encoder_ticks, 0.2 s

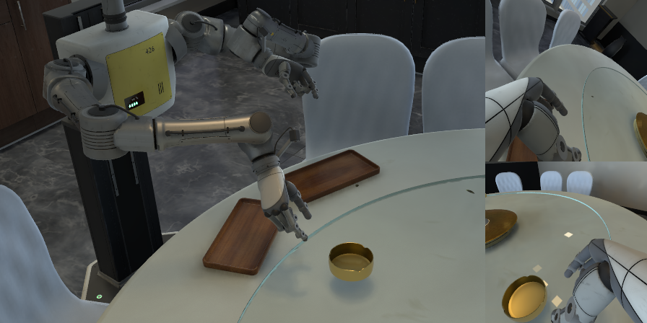R joints 86 44 -79 76 -129 75 -46, 811 -152 166, 47 31 -83, 43 -90 -9, 37, tips 12 12 134, 17 85 136, 7 47 80, -11 44 71. L joints 48 55 -19 142 -144 115 -21, 554 212 282, 79 -44 -42, -30 -88 36, 38, tips 12 -12 134, 16 -86 136, 6 -47 80, -10 -43 72. Torso joints 637. Camera 1499 -1075 1030, -59 63 -51, 76 64 -8
3022,2550,1153,2912,583,2899,1527,37,12,12,134,17,85,136,7,47,80,-11,44,71,2590,2678,1828,3665,408,3357,1804,38,12,-12,134,16,-86,136,6,-47,80,-10,-43,72,637

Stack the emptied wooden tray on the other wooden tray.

3011,2597,1158,2983,606,2915,1549,24,14,22,134,17,74,136,7,47,81,-11,43,72,2790,2682,1570,3591,499,3376,2013,26,14,-21,134,16,-76,136,7,-47,80,-10,-43,72,637
